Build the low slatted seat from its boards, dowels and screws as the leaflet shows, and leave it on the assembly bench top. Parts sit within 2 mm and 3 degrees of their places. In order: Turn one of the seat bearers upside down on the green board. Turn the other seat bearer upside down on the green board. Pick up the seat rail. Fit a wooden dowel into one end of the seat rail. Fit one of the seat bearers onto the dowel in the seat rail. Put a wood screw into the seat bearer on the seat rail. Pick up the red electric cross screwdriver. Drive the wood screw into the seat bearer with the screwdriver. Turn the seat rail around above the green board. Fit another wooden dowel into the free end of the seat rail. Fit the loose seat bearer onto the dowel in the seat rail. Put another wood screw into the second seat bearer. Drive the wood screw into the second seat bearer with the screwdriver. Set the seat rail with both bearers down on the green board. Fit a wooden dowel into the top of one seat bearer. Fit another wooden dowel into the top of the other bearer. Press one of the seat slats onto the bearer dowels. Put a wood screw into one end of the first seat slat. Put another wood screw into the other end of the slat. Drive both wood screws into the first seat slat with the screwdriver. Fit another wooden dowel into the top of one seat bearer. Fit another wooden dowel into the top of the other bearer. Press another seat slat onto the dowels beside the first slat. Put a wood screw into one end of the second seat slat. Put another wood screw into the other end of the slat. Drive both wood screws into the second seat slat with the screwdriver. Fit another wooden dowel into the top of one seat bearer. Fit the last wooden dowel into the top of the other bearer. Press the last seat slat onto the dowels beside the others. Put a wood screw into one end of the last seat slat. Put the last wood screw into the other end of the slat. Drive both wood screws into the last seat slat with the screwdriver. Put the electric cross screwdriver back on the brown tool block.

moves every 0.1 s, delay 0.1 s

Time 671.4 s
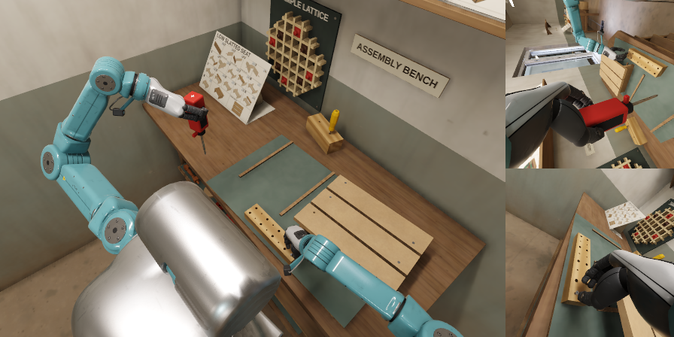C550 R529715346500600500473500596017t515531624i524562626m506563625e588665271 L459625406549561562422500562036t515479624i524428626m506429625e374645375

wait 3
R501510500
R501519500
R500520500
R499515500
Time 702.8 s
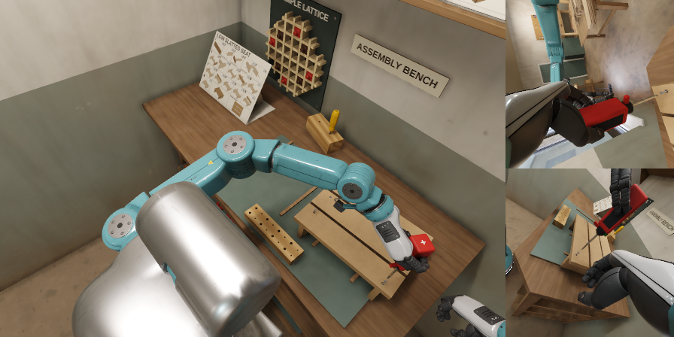C550 R614688289500600500471500596017t515530624i524563625m507563625e586648207 L591657320578562508493496600036t515479624i524428626m506429625e490631369

hold
hold
hold
L500502500
L500505499
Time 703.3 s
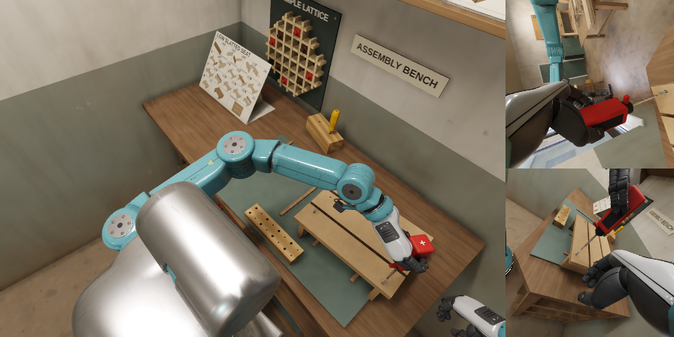C550 R614687288500600500471500596017t515530624i524563625m507563625e586648207 L591657320578562508493496600036t515479624i524428626m506429625e489631370

L500507499
L500505499
L500503499
hold
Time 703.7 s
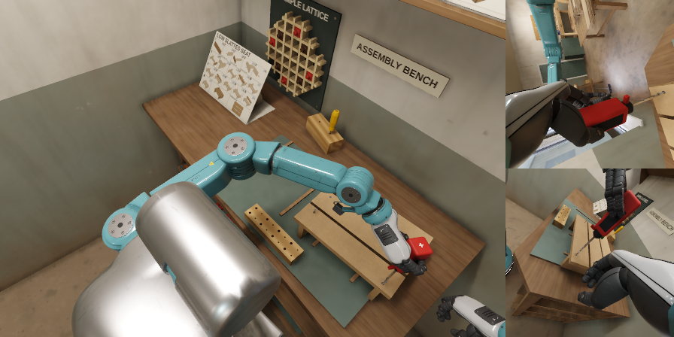C550 R614687288500600500471500596017t515530624i524563625m507563625e586648207 L591660319578562508493496600036t515479624i524428626m506429625e490633370

hold
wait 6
L500500500
L500501500
L499502500
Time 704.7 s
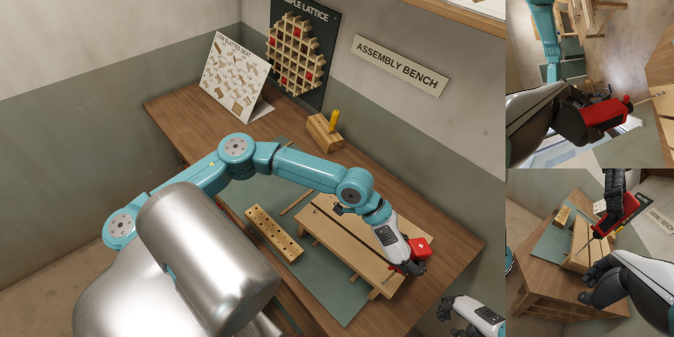C550 R614687288500600500471500596017t515530624i524563625m507563625e586648207 L591660319578562508493496600036t515479624i524428626m506429625e490633370

L499502500
L500502500
hold
L500503499
